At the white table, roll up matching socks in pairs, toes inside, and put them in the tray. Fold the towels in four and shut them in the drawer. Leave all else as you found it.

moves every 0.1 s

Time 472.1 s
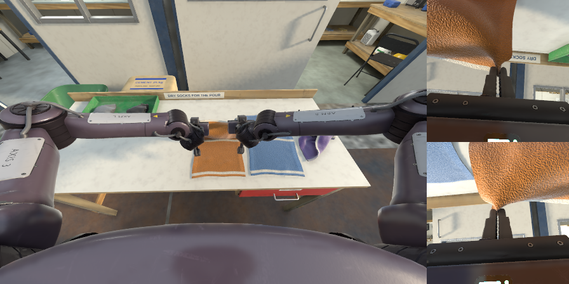C555 R527626367498554584400500498003e598548295 L480626365498554584400500498004e406559300 E500554

R501508474504500499500 L501507473504500500500
R500510475503500500500 L500510474503500500500
R500512475502500500500 L500513475502500500500
R500515477e491496508 L501515477
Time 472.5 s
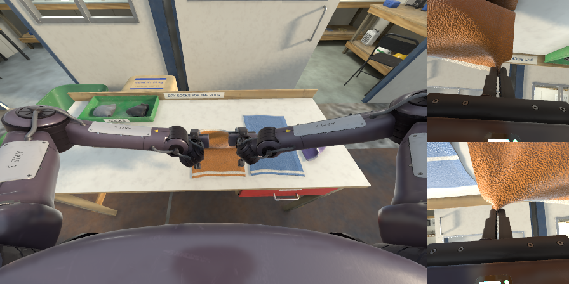C555 R527631357499550586400500498003e598548295 L480631354498550586400500498004e405561299 E500554

R500518478501500500500e486495509 L501518478501500500500e505502503
R500519479e485498510 L500519479
R500519479e484500509 L500519479
R500519479e482501510 L501518479
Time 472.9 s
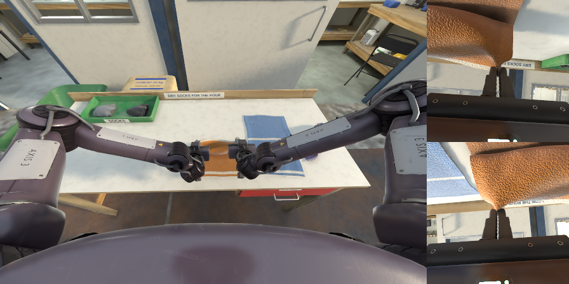C555 R528640348498550587400500498003e592547299 L480640345498550587400500498004e408562300 E500554

R501519479499500500500e482502510 L501519479499500500500
R500519479498500500500 L500519480498500500500
R500520479498500499500e477505509 L500519480498500500500
R500520479497500500500e466501514 L500519479498500500500
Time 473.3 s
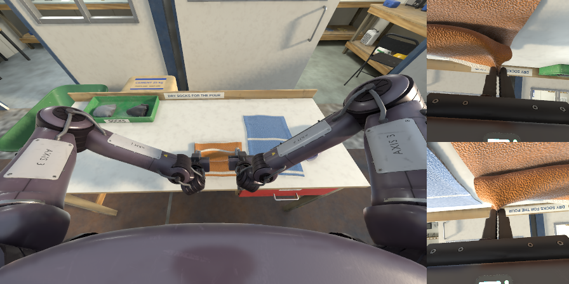C555 R528649339498552585400500498003e582548303 L480648337499552586400500498004e412564302 E500554

R500518481497500500500e467504511 L500519480497500500500
R500514485e483511505 L500515484
R501510489499501499500e496513501 L500510488499500500500
R501505494 L501504494499500500500
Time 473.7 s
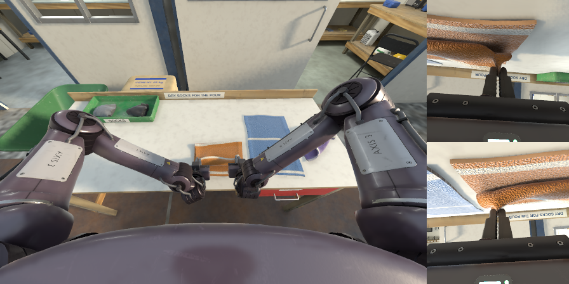C555 R528654333499554584400500499003e574551306 L480654331499554584400500498004e415568303 E500554

R501501497499500500500 L501501498
hold
R499499499
hold
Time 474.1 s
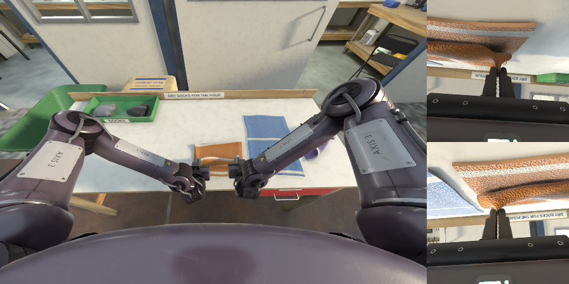C555 R528655333499555584400500498003e574551306 L480655331499555584400500498004e415568302 E500554

hold
hold
R500500497 L500500496
R500500494 L500500494499500501500
R500501493 L500501493
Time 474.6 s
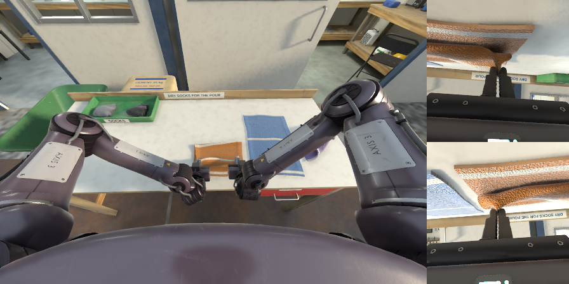C555 R528655332499555584400500498003e574552306 L480655329498555583400499498004e415569302 E500554

R501501493499500500500 L500501493
hold
L500499498
hold
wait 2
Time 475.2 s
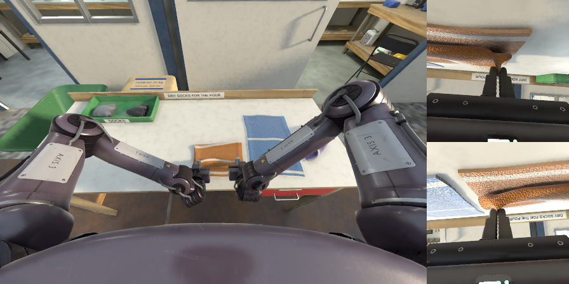C555 R528655331499556583400500498003e575552306 L480655328498555583400499498004e415570302 E500554

hold
R499499499500500500520 L500499499500500500518
hold
hold
hold
